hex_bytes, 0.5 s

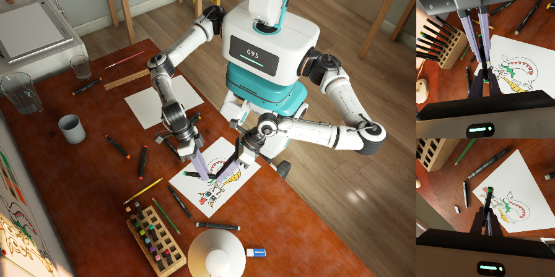R 7 1023 593, 38 85 -35, 10 34 93, 14. L 60 1022 588, -53 81 -24, 11 34 93, 14. Base. Camera 1133, 1 81 59, 100 -2 0

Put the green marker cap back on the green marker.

805806804800800800FF4676808710800800800C5F800800800
